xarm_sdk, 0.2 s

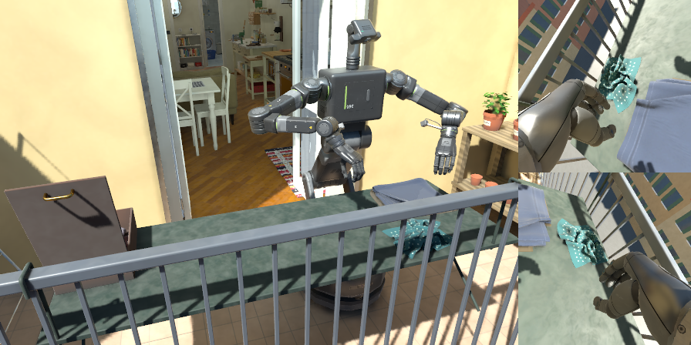R 451 -212 987, 0 0 -100, 73 68 0, 27, tips 15 26 124, 21 68 125, 4 67 125, -12 68 121, -28 70 109. L 443 193 952, 0 0 -100, -74 67 0, 28, tips 15 -25 124, 21 -69 125, 4 -68 125, -12 -69 122, -28 -72 109. Base. Camera 1640 -855 1623, -89 20 -42, 24 97 -4
right.set_servo_cartesian([451.3, -212.4, 986.8, -179.9, 0.2, 132.9])
right.set_gripper_position(238)
right.move_thumb(15.0, 25.8, 124.2)
right.move_index(20.9, 67.9, 124.9)
right.move_middle(3.7, 67.4, 125.0)
right.move_ring(-12.1, 68.0, 121.3)
right.move_little(-27.8, 70.0, 109.1)
left.set_servo_cartesian([442.7, 193.4, 951.8, -179.9, 0.0, -132.3])
left.set_gripper_position(252)
left.move_thumb(15.0, -25.1, 124.1)
left.move_index(21.2, -68.7, 125.3)
left.move_middle(3.8, -68.2, 125.2)
left.move_ring(-12.4, -69.0, 121.7)
left.move_little(-27.8, -71.6, 109.1)
base.move(0.0, 0.0, 0.0)

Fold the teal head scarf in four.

right.set_servo_cartesian([451.3, -212.7, 986.8, -179.9, 0.1, 132.9])
right.set_gripper_position(240)
right.move_thumb(14.8, 25.9, 124.2)
right.move_index(21.0, 68.4, 125.0)
right.move_middle(3.7, 67.3, 125.0)
right.move_ring(-12.0, 68.8, 121.1)
right.move_little(-28.0, 69.7, 109.3)
left.set_servo_cartesian([442.4, 193.4, 951.9, -180.0, 0.1, -132.3])
left.set_gripper_position(251)
left.move_thumb(15.3, -25.2, 124.2)
left.move_index(21.1, -68.8, 125.3)
left.move_middle(3.8, -67.6, 124.7)
left.move_ring(-12.4, -68.9, 121.8)
left.move_little(-27.8, -71.4, 109.1)
base.move(-3.9, 27.2, 0.5)
